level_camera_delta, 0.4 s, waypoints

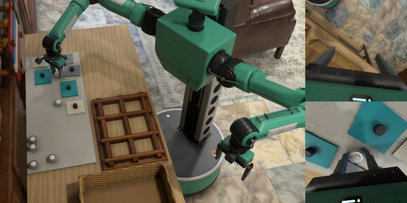R -448 1385 1450, 0 100 0, -81 0 59, 46. L 340 1135 730, 0 100 0, 70 0 -72, 110. Base. Camera 2195, 4 74 67, 100 -5 0

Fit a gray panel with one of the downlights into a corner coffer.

R501503500500500500460 L500500500500500500500 B500500500
